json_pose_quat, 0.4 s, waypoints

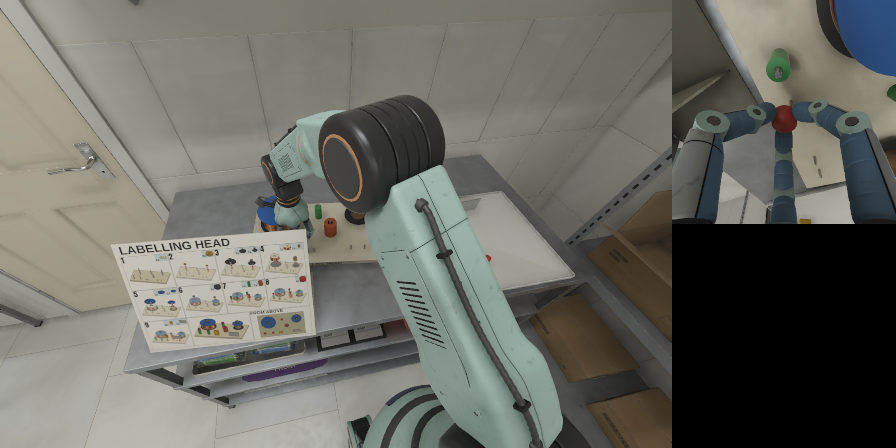R 531 209 954, 0 -1 -100, 52 -85 1, 19, tips 0 -17 146, 15 9 146, -16 9 146. Base. Head -12 50. Camera 45 194 1564, 63 -14 -76, -21 -98 0
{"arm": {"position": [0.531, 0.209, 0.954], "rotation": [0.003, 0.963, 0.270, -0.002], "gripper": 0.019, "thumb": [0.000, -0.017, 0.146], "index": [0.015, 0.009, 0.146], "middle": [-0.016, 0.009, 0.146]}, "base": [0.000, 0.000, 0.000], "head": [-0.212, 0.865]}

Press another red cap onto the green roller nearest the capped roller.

{"arm": {"position": [0.543, 0.245, 0.955], "rotation": [0.001, 0.963, 0.271, 0.001], "gripper": 0.004, "thumb": [0.000, -0.010, 0.143], "index": [0.006, 0.003, 0.142], "middle": [-0.006, 0.004, 0.141]}}
